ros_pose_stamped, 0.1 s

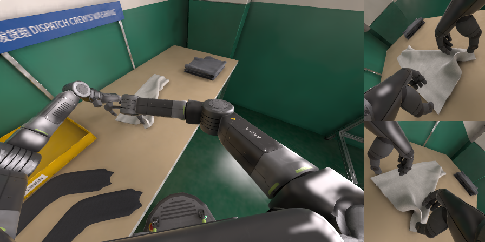R 549 130 48, 0 0 -100, 99 -13 0, 44, tips 15 17 124, 21 77 126, 4 76 125, -13 77 122, -27 79 109. L 623 269 48, 0 0 -100, -69 73 0, 48, tips 15 -15 124, 21 -79 125, 4 -79 125, -12 -79 122, -28 -81 109. Base. Head -8 48. Camera 99 -8 556, 62 -9 -78, -14 -99 1
right_pose: {position: {x: 0.5495, y: 0.1298, z: 0.0475}, orientation: {x: -0.751, y: -0.660, z: 0.000, w: 0.001}}
right_gripper: {position: 0.0443}
right_thumb: {thumb_x: 0.0149, thumb_y: 0.0172, thumb_z: 0.1242}
right_index: {index_x: 0.0208, index_y: 0.0766, index_z: 0.1257}
right_middle: {middle_x: 0.0039, middle_y: 0.0763, middle_z: 0.1254}
right_ring: {ring_x: -0.0126, ring_y: 0.0768, ring_z: 0.1216}
right_little: {little_x: -0.0272, little_y: 0.0789, little_z: 0.1092}
left_pose: {position: {x: 0.6235, y: 0.2694, z: 0.0479}, orientation: {x: -0.369, y: 0.930, z: 0.001, w: 0.002}}
left_gripper: {position: 0.0484}
left_thumb: {thumb_x: 0.0154, thumb_y: -0.0154, thumb_z: 0.1242}
left_index: {index_x: 0.0210, index_y: -0.0787, index_z: 0.1254}
left_middle: {middle_x: 0.0038, middle_y: -0.0789, middle_z: 0.1251}
left_ring: {ring_x: -0.0120, ring_y: -0.0790, ring_z: 0.1217}
left_little: {little_x: -0.0278, little_y: -0.0807, little_z: 0.1094}
base: {forward: 0.0000, left: 0.0000, turn_left: 0.000}
head: {pan: -0.139, tilt: 0.837}

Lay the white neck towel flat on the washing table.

right_pose: {position: {x: 0.5497, y: 0.1289, z: 0.0442}, orientation: {x: -0.753, y: -0.658, z: 0.000, w: 0.001}}
right_thumb: {thumb_x: 0.0151, thumb_y: 0.0170, thumb_z: 0.1243}
right_middle: {middle_x: 0.0038, middle_y: 0.0760, middle_z: 0.1254}
right_ring: {ring_x: -0.0126, ring_y: 0.0767, ring_z: 0.1216}
right_little: {little_x: -0.0270, little_y: 0.0787, little_z: 0.1092}
left_pose: {position: {x: 0.6223, y: 0.2692, z: 0.0444}, orientation: {x: -0.369, y: 0.930, z: 0.001, w: 0.003}}
left_gripper: {position: 0.0483}
left_thumb: {thumb_x: 0.0153, thumb_y: -0.0151, thumb_z: 0.1242}
left_index: {index_x: 0.0210, index_y: -0.0785, index_z: 0.1254}
left_middle: {middle_x: 0.0038, middle_y: -0.0788, middle_z: 0.1251}
left_ring: {ring_x: -0.0121, ring_y: -0.0788, ring_z: 0.1217}
left_little: {little_x: -0.0278, little_y: -0.0805, little_z: 0.1094}
base: {forward: 0.0001, left: -0.0001, turn_left: 0.000}
